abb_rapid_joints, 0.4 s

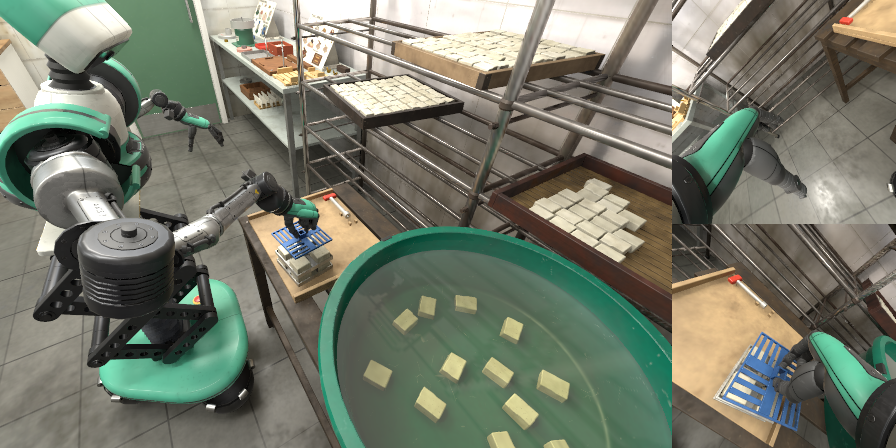R joints 106 78 -114 131 46 -50 57, 457 -223 812, 0 0 -100, 98 22 0, 6, tips 15 31 124, 16 60 125, 7 45 62, -10 43 56, -22 42 51. L joints -36 19 51 144 56 -75 -11, 289 404 813, 0 0 -100, -100 0 0, 96, tips 15 12 123, 21 -106 124, 4 -106 125, -13 -107 122, -28 -104 102. Torso joints 194. Base. Camera 271 -834 1390, 32 68 -66, 91 -42 0
T_ROB_R: MoveAbsJ [105.5,77.5,-114.4,130.8,46.0,-49.9,57.4], vmax, fine, tool0;
T_ROB_R: g_MoveTo 6.1;
T_ROB_R: Set_thumb [15.2,31.2,123.9];
T_ROB_R: Set_index [15.9,59.7,125.4];
T_ROB_R: Set_middle [6.7,44.8,62.4];
T_ROB_R: Set_ring [-10.1,43.5,55.8];
T_ROB_R: Set_little [-22.0,42.1,51.1];
T_ROB_L: MoveAbsJ [-35.5,18.8,51.4,143.6,55.9,-74.8,-10.7], vmax, fine, tool0;
T_ROB_L: g_MoveTo 96.0;
T_ROB_L: Set_thumb [15.0,12.0,123.1];
T_ROB_L: Set_index [21.1,-105.6,124.2];
T_ROB_L: Set_middle [4.0,-106.2,125.3];
T_ROB_L: Set_ring [-12.5,-106.9,121.5];
T_ROB_L: Set_little [-28.1,-104.4,102.2];
Set_torso [193.6];
Set_base [0.0,0.0,0.0];

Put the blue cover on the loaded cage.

T_ROB_R: MoveAbsJ [103.5,77.7,-114.9,130.8,41.6,-48.2,60.5], vmax, fine, tool0;
T_ROB_R: g_MoveTo 0.0;
T_ROB_R: Set_thumb [16.9,47.5,118.5];
T_ROB_R: Set_index [18.5,43.4,119.5];
T_ROB_R: Set_middle [6.6,45.0,63.2];
T_ROB_R: Set_ring [-10.2,43.7,55.5];
T_ROB_R: Set_little [-21.7,42.2,51.2];
